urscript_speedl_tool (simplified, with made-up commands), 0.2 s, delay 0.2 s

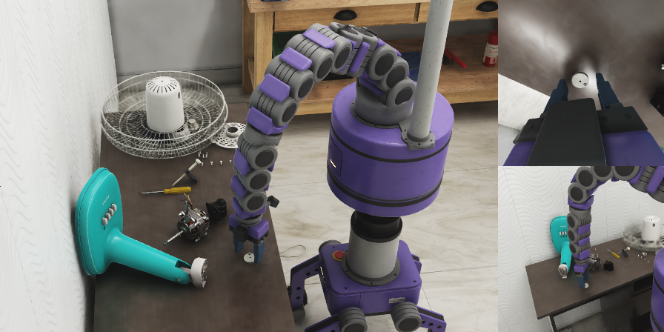R 0 1471 1448, 0 100 0, -80 0 60, 56. Base. Camera 1500, 0 63 78, 100 0 0

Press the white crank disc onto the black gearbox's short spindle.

speedl(in_tool([-0.002, -0.001, 0.011, 0.03, 0.03, 0.62]), a=5)
rq_move(104)
set_base([0.000, 0.000, 0.00])
